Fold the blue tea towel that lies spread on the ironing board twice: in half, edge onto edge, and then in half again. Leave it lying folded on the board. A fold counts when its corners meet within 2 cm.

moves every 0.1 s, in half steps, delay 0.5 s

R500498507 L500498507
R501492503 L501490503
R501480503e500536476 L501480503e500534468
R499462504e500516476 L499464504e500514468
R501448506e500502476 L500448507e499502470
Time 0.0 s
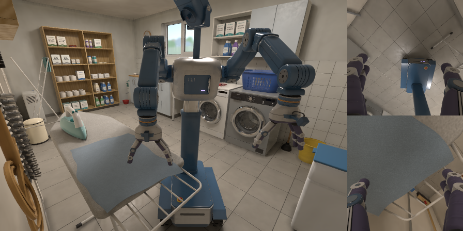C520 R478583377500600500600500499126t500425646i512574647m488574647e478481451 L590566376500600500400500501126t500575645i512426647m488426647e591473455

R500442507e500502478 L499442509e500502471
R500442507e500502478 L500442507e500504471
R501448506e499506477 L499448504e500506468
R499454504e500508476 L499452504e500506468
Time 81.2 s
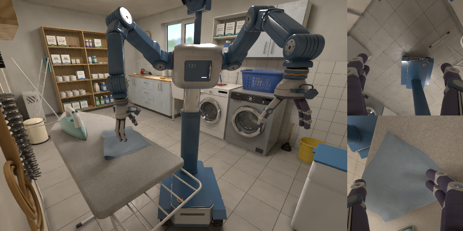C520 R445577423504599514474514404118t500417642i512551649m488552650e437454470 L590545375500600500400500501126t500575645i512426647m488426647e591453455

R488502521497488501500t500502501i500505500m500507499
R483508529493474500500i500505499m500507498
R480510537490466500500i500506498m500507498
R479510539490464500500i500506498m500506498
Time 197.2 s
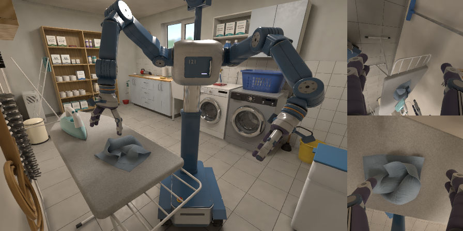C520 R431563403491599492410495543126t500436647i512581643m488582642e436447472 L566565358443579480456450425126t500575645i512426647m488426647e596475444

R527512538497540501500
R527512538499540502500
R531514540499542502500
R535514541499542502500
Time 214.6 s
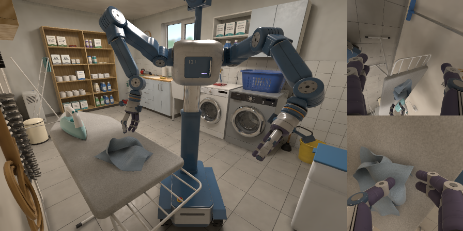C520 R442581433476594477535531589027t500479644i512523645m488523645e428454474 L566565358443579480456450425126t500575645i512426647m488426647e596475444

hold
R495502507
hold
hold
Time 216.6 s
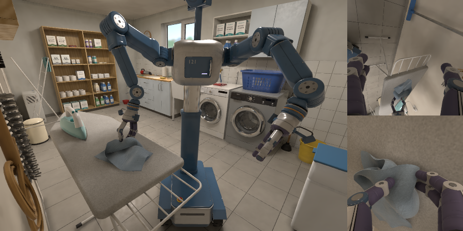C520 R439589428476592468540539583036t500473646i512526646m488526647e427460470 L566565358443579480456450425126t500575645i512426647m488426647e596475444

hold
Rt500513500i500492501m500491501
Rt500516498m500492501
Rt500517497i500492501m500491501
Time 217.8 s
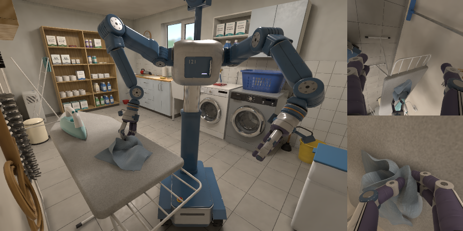C520 R439589428477591466540541582005t500493643i512515648m488517649e425461471 L566565358443579480456450425126t500575645i512426647m488426647e596475444

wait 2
R495478507506498502500
R499456504512494503500
R504446501516490501500
R509450501519486501500
R512454501521482502500
R513458499522480503500
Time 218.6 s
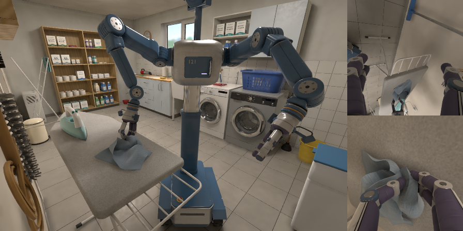C520 R439589428477591466539540583004t500494643i512514648m488516649e425460472 L566565358443579480456450425126t500575645i512426647m488426647e596475444

R514464497522478500500
R517466497522478500500
R516474494518476502500
R517478490518474502500
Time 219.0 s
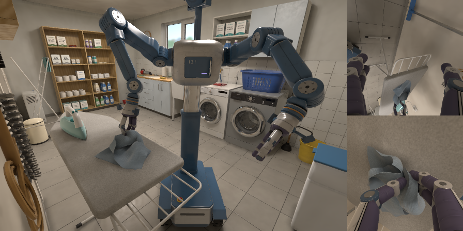C520 R441579427479595475532531590004t500494643i512514648m488516649e429450475 L565565358443579480456450425126t500575645i512426647m488426647e596475444

R517486490516474501500
R517486485515474503500
R516488487515476503500
R515486486513476502500
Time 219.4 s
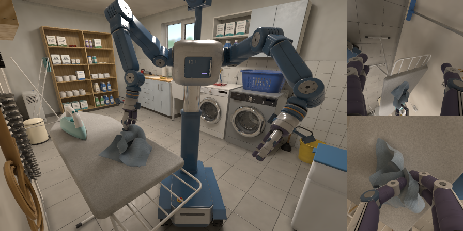C520 R445571425481597486517517597004t500495643i512514648m488516649e440442473 L565565358443579480456450425126t500575645i512426647m488426647e596475444

R508492496507484500500
R499496504
hold
hold
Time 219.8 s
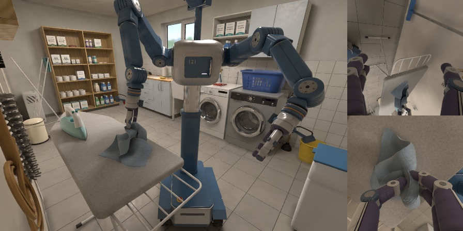C520 R449568420480598493498507600003t500495643i512514648m488516649e453439468 L566565358443579480456450425126t500575645i512426647m488426647e596475444

hold
hold
R498498506
R498498506
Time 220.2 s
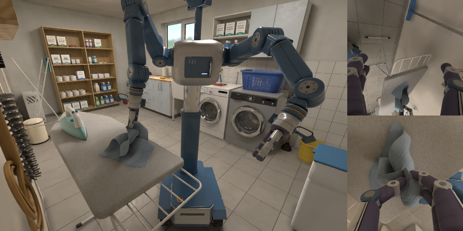C520 R452567418481598496488502599003t500495643i512514648m488516649e456439467 L566565358443579480456450425126t500575645i512426647m488426647e596475444

hold
R497500508
hold
hold
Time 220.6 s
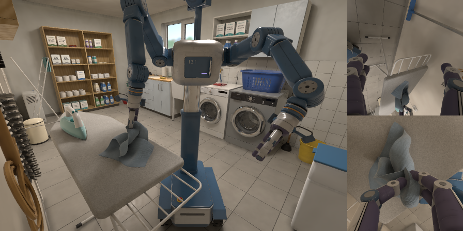C520 R451567418481598496488502599003t500495643i512514648m488516649e456439467 L566565358443579480456450425126t500575645i512426647m488426647e596475444

hold
hold
R485504519494512501500
R476510527488522499500
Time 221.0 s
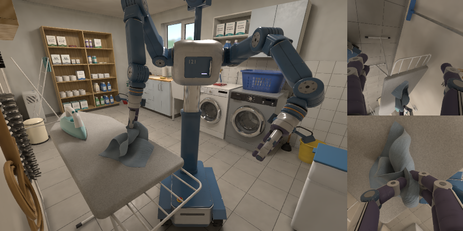C520 R452567417481598496489502599003t500495643i512514648m488516649e457439467 L565565358443579480456450425126t500575645i512426647m488426647e596475444

R473512532487526498500
R472512534487526498500
R474514535487528498500
R474518535485528497500
R474524535484526499500
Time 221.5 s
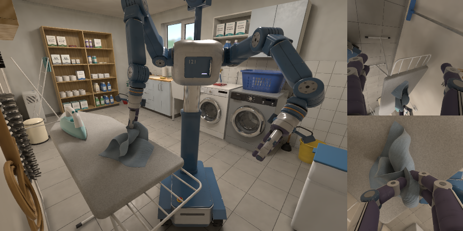C520 R451567419481598495494504600003t500495643i512514648m488516649e453440468 L566565358443579480456450425126t500575645i512426647m488426647e596475444

R471530536486526500500
R470534537486526500500
R469538535484526499500
R472540534484522499500
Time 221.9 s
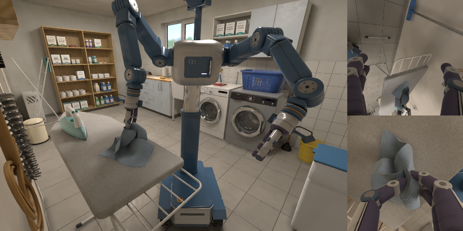C520 R446570423482598488512514598003t500495643i512514648m488516649e440442473 L565565358443579480456450425126t500575645i512426647m488426647e596475444

R472540534487518498500
R474538535488514499500
R475536534490512500500
R481524524493508500500
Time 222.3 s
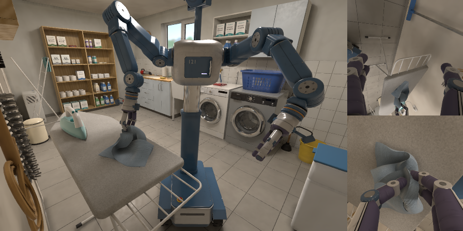C520 R441576428480596480530525592003t500495643i512514648m488516649e426451478 L566565358443579480456450425126t500575645i512426647m488426647e596475444

R488508514497504501500
hold
hold
R493496510
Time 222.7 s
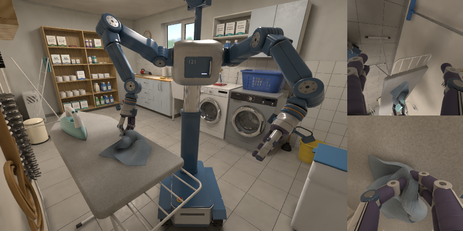C520 R437585432479594473541534585003t500495643i512514648m488516649e416463482 L565565358443579480456450425126t500575645i512426647m488426647e596475444

hold
hold
hold
hold
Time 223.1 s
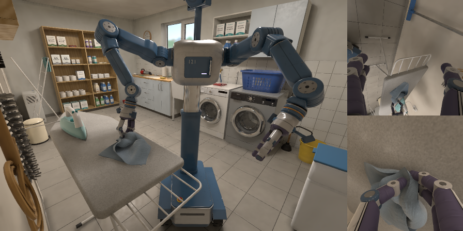C520 R436587434478593472543535583003t500495643i512514648m488516649e415464483 L566565358443579480456450425126t500575645i512426647m488426647e596475444

R484498513507492500500
R476500518512486501500
R471500521514484500500
R470500523516482501500
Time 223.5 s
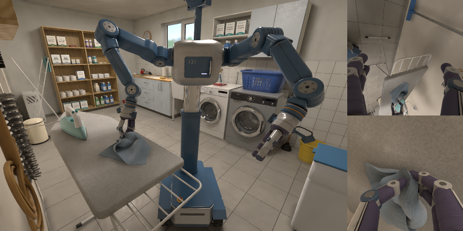C520 R436587434478593472543535583003t500495643i512514648m488516649e415464483 L565565358443579480456450425126t500575645i512426647m488426647e596475444

R470500523516482501500
R471500521516482501500
R468500522516482501500
R467500524518482502500
